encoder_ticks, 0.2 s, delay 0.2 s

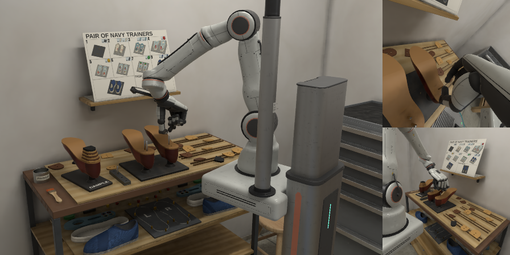R joints -21 6 122 -63 79 100, 502 28 170, 1 0 -100, 19 -98 0, 4, tips 25 49 155, 27 85 157, 9 63 99, -14 58 86, -31 56 78. Torso joints 530. Base. Camera -719 1252 717, 64 -72 -29, -75 -67 0
1804,2112,3433,1336,2942,3184,4,25,49,155,27,85,157,9,63,99,-14,58,86,-31,56,78,530,0,0,2048

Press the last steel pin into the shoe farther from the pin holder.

1718,2214,3282,1340,3062,3183,3,24,49,154,26,85,156,8,62,104,-14,57,93,-30,56,84,529,0,0,2048
